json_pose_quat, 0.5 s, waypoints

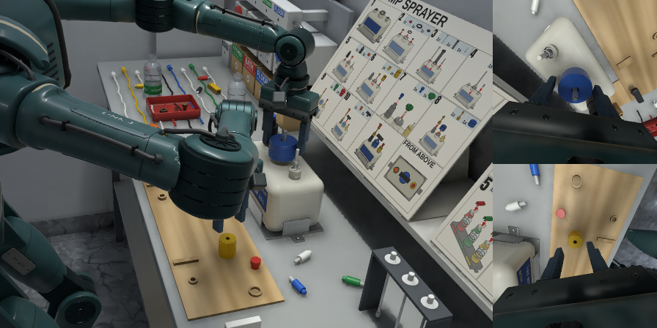R 417 -159 82, 0 0 -100, -93 -38 0, 44. L 577 -27 156, 0 1 -100, -61 79 1, 70. Base. Camera 119 -933 689, 33 80 -50, 94 -35 7
{"right": {"position": [0.417, -0.159, 0.082], "rotation": [0.002, 0.831, -0.557, 0.000], "gripper": 0.044}, "left": {"position": [0.577, -0.027, 0.156], "rotation": [0.004, -0.324, 0.946, 0.005], "gripper": 0.070}, "base": [0.000, 0.000, 0.000]}

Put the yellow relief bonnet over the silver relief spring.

{"right": {"rotation": [0.002, 0.831, -0.557, 0.001]}, "left": {"rotation": [0.007, -0.459, 0.888, 0.004], "gripper": 0.049}}
